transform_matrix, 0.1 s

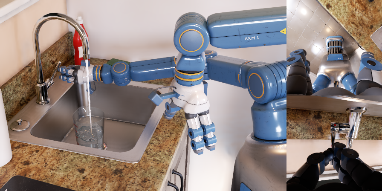R 464 -796 1018, 80 -60 -5, 60 80 0, 0, tips 0 -8 116, 16 5 118, -16 5 118. L 447 -6 1227, 0 0 -100, 0 -100 0, 115, tips 0 72 116, 15 -71 117, -15 -71 117. Camera 920 670 1766, -41 -77 -49, -88 47 0
right matrix: -0.044 0.601 0.798 0.464 0.031 0.799 -0.600 -0.796 -0.999 -0.002 -0.054 1.018; gripper: 0.000; thumb: 0.000 -0.008 0.116; index: 0.016 0.005 0.118; middle: -0.016 0.005 0.118
left matrix: 1.000 0.000 0.001 0.447 0.000 -1.000 0.001 -0.006 0.001 -0.001 -1.000 1.227; gripper: 0.115; thumb: 0.000 0.072 0.116; index: 0.015 -0.071 0.117; middle: -0.015 -0.071 0.117

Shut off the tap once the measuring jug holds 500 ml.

right matrix: -0.044 0.601 0.798 0.476 0.031 0.799 -0.600 -0.807 -0.999 -0.002 -0.054 1.029; thumb: 0.000 -0.008 0.117; index: 0.015 0.006 0.119; middle: -0.015 0.006 0.118
